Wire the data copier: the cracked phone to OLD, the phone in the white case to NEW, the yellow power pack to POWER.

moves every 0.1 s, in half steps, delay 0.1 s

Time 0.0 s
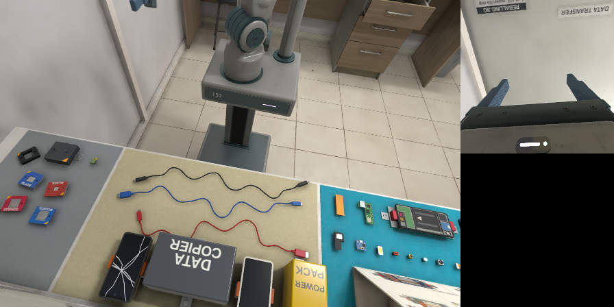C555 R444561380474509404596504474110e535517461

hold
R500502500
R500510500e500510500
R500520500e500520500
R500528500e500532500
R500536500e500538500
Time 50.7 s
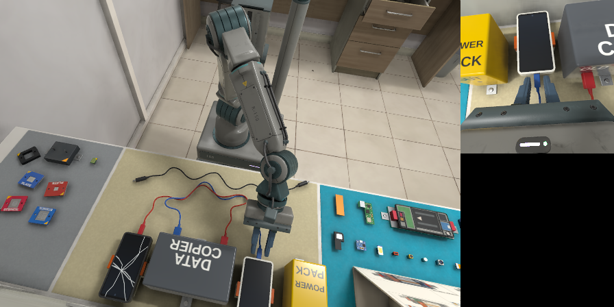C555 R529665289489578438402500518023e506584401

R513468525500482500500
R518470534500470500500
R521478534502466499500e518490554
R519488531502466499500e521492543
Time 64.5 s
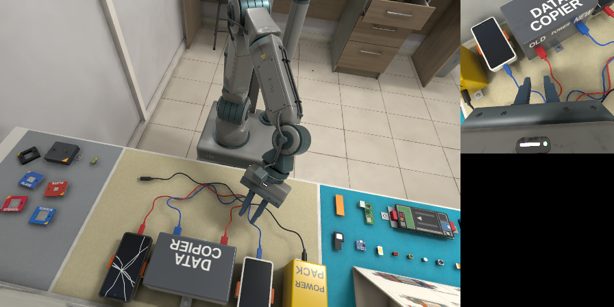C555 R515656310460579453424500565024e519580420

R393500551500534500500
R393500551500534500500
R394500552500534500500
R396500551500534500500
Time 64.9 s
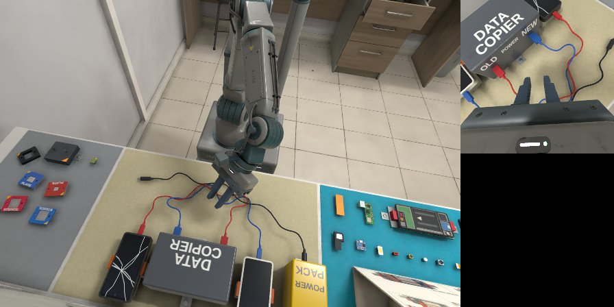C555 R493656321451579464442500581024e521580426

R396502551500534500500
R395502550501534502500
R396504551501534502500
R396504551500534500500
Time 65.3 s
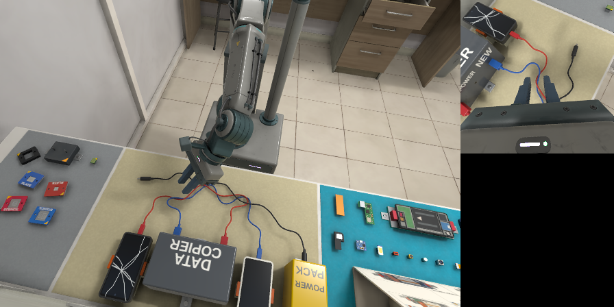C555 R472657332443579477463500593024e521580427

R396506551500536500500
R398506550500538500500
R420510541501532502500
R447510528501524502500
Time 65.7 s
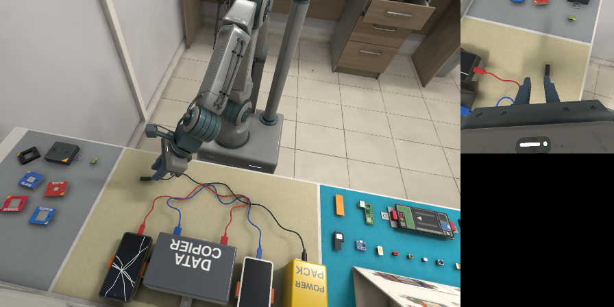C555 R451658342440580492488500599024e517580423

R475508513501514502500
hold
hold
hold
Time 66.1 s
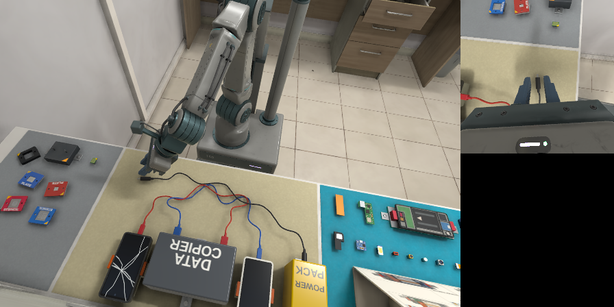C555 R446659345439579498496500600024e516580422

hold
R497514499
R496530500
R493542499499502498500
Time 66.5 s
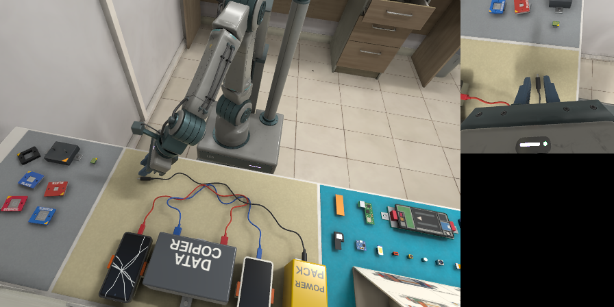C555 R446662345439579498496500600024e515580421

R496546500
R497548499
R499546498
R500534500
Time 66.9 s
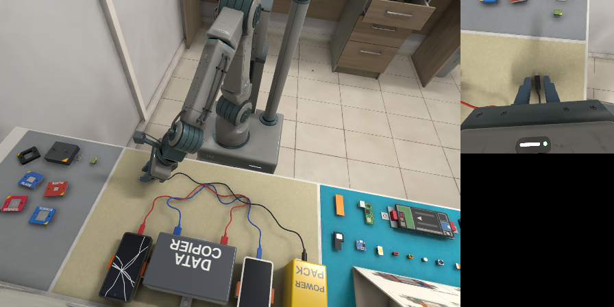C555 R445672345439579498497500600024e511581416

R500520500
hold
hold
hold
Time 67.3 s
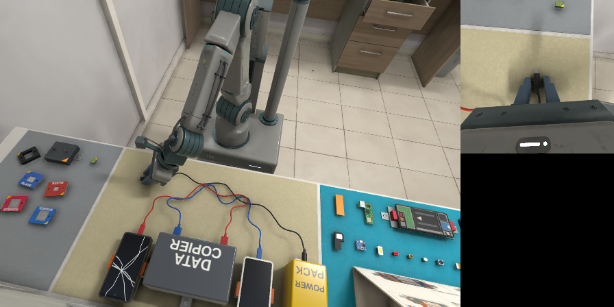C555 R445674345439579498497500600024e511581415

R500502500500500500476
R500500500
hold
hold
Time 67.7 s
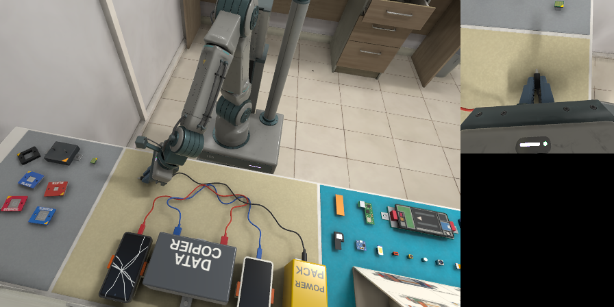C555 R445674345439579498497500600011e511581415

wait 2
R501484497500492500500
R506466494500482500500
R517454489498472501500
R526458481498466501500
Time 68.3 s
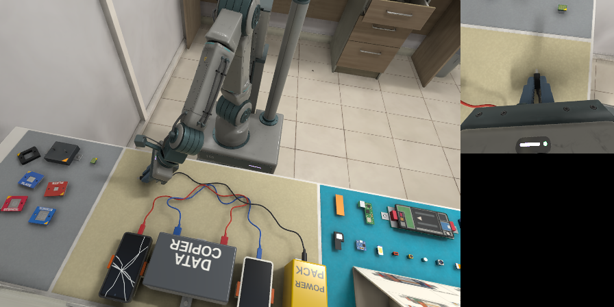C555 R446670344440579493489500599011e514580420

R535466472500464500500
R541474467500462500500
R546482464500462500500
R551486464500462500500
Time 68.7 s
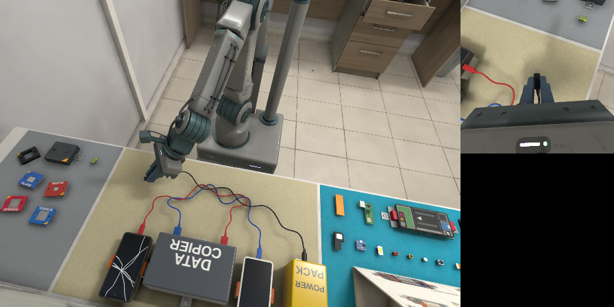C555 R453663338443579477463500593011e519580426

R553490460500462500500
R556492456500460500500e514500509
R558496455500460500500
R556498456500462500500
